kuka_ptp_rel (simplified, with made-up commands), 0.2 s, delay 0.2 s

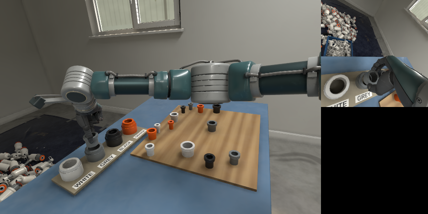R joints 76 30 -64 51 33 -85 72, 743 -324 101, 0 0 -100, 57 -82 0, 40, tips 15 18 124, 24 73 125, 6 73 125, -10 42 56, -22 42 51. Torso joints 635. Base. Camera 376 124 406, 23 -89 -40, -97 -22 -9

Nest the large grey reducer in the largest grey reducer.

PTP_REL {A1 -0.54, A2 -0.32, A3 -0.32, A4 -0.40, A5 -0.60, A6 0.30, A7 0.17}
GRIP(25.1)
